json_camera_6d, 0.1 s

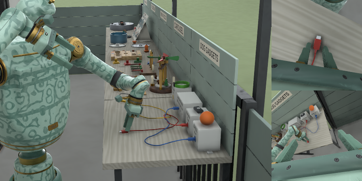R -227 -118 1269, 77 49 41, 6 59 -81, 110. L -41 169 1716, -28 93 25, -23 -31 92, 32. Camera 712, -2 -95 -31
{"right": {"position": [-0.227, -0.118, 1.269], "rotation": [0.638, -0.646, -0.419, 0.061, 0.585, -0.809], "gripper": 0.110}, "left": {"position": [-0.041, 0.169, 1.716], "rotation": [-0.934, -0.200, -0.295, -0.225, -0.311, 0.923], "gripper": 0.032}}

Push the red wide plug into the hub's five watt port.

{"right": {"position": [-0.226, -0.118, 1.269], "rotation": [0.638, -0.646, -0.419, 0.061, 0.585, -0.809], "gripper": 0.110}, "left": {"position": [-0.043, 0.173, 1.717], "rotation": [-0.934, -0.199, -0.295, -0.225, -0.311, 0.923], "gripper": 0.032}}
